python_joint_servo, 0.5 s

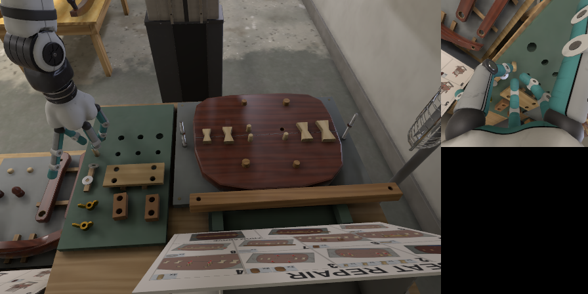R joints 26 53 103 -1 24 -106, 515 -221 911, 0 0 -100, 17 99 0, 20, tips 0 -18 146, 112 -36 130, 11 15 147, -10 15 146, -109 -35 132. Torso joints 867. Base. Camera 958 70 1435, -61 4 -79, 6 100 1
arm.servo_j([0.451, 0.921, 1.804, -0.009, 0.415, -1.843])
arm.gripper.move(0.020)
arm.move_thumb(0.000, -0.018, 0.146)
arm.move_index(0.112, -0.036, 0.130)
arm.move_middle(0.011, 0.015, 0.147)
arm.move_ring(-0.010, 0.015, 0.146)
arm.move_little(-0.109, -0.035, 0.132)
torso.move(0.867)
base.move(0.000, 0.000, 0.000)

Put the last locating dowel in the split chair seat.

arm.servo_j([0.449, 0.933, 1.798, -0.009, 0.410, -1.840])
arm.gripper.move(0.019)
arm.move_thumb(0.000, -0.017, 0.146)
arm.move_middle(0.010, 0.014, 0.147)
arm.move_ring(-0.010, 0.015, 0.147)
arm.move_little(-0.113, -0.037, 0.128)
